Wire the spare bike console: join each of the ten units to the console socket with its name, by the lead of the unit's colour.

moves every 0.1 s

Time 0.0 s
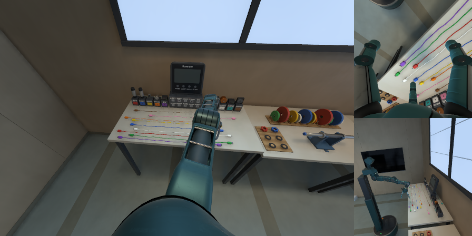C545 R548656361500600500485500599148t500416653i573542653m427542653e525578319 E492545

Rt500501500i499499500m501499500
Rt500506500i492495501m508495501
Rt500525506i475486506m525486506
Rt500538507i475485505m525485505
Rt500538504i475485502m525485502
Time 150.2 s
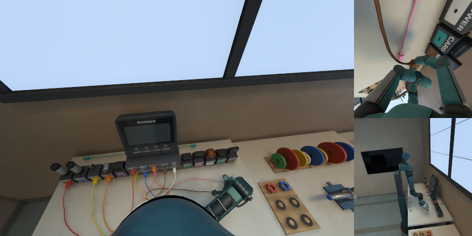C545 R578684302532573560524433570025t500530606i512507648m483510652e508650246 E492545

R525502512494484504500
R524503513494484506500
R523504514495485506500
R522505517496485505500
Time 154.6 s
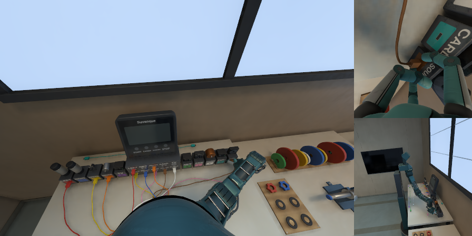C545 R591692331494581559490441580037t500530607i526515649m481511653e540632272 E492545

Ri497498501m499501498
R500500501500501500500i497498499m494504497
R502493487500503500500i498499496m490506497
R503485471500505500500i502501495m494504498
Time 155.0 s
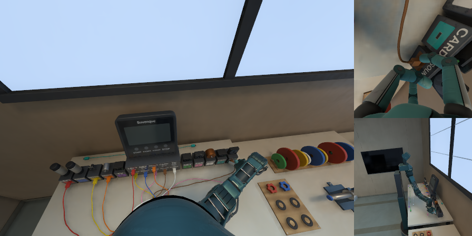C545 R592690326496581559492441580039t500530606i522513647m475514650e539633269 E492545

R502481462500510500500i501501500m500500501
R501481462501515499500i501500504m503498502
R498485465502517498500i498499504m504498502
R495489467503517497500i498499504
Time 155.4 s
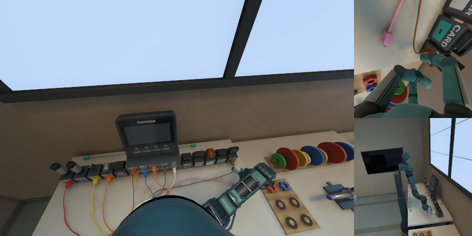C545 R592682311511579560508439579038t500529607i523513650m477513652e533641260 E492545

R492493468504517495500m502499501
R489495467504516494500
R486497466504516494500
R484499467504516495500
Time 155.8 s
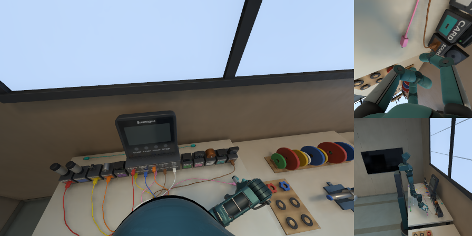C545 R588680296532574560521433571037t500530606i522513652m478513652e519648249 E492545

R483501467504517496500
R483501467504517497500
R483501468504517498500
R483501468503518498500
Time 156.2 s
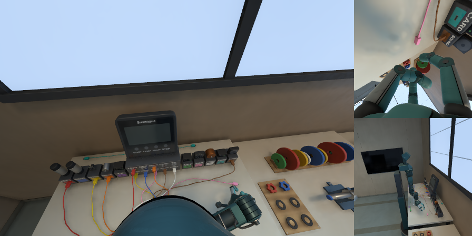C545 R581680282550568553535428560037t500530607i522513652m478513652e502651241 E492545

R483501467503518498500
R482501466503517499500
R483501467502518501500
R483502468502518502500
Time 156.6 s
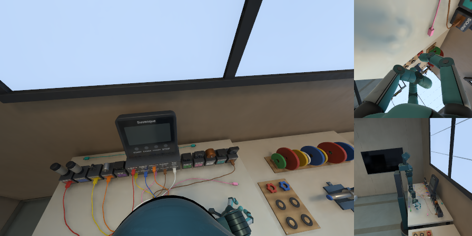C545 R574680267563567540549426546037t500530606i522513652m478513652e488651236 E492545

R484503468502517502500
R484504468501517503500
R484505469501518504500
R485506469501518505500
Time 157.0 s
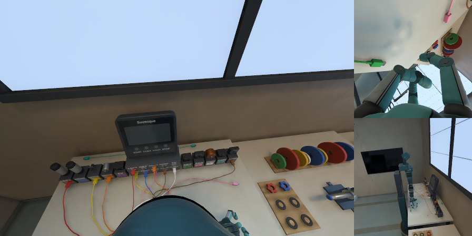C545 R567682253568569525563428529037t500530606i522513652m478513652e477649236 E492545

R485506470501517506500
R486506471501516507500
R487507472501515506500
R488506475500513504500
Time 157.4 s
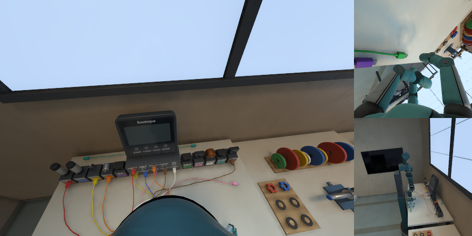C545 R561685240566574511574433512037t500530607i522513652m478513652e472648240 E492545

R492504484500508502500
hold
hold
hold
R504510498
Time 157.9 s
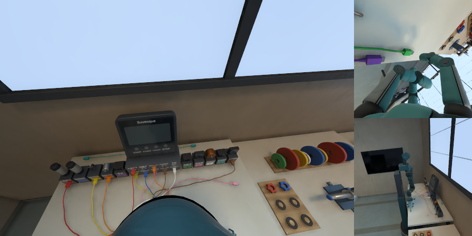C545 R559686237566575508575434508037t500530606i522513652m478513652e471647242 E492545

R506521496499499501500
R505524497
R503521498500499500500
R501517499
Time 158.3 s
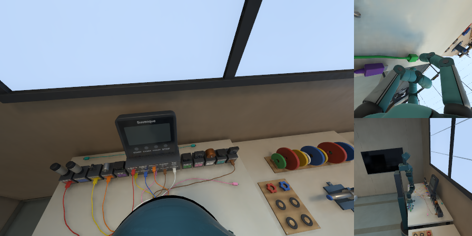C545 R561695236565576508575435510037t500529607i522513652m478513652e472648242 E492545

R500513500
hold
R500502500
hold
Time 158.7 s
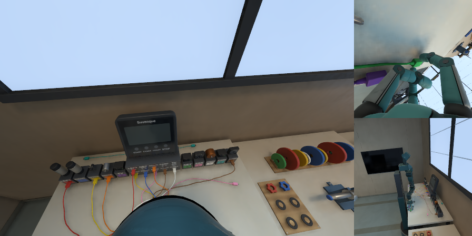C545 R562699236565576508575434510037t500530606i522513652m478513652e472647242 E492545

hold
Ri491495500m509495500
Ri481489492m519489491
Ri479488488m521488488
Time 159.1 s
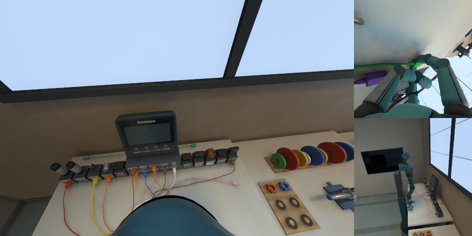C545 R562699236565576508575434510026t500530606i515509651m485508651e472647242 E492545

Ri479488486m521488486
Ri480488486m520488486
hold
hold
hold
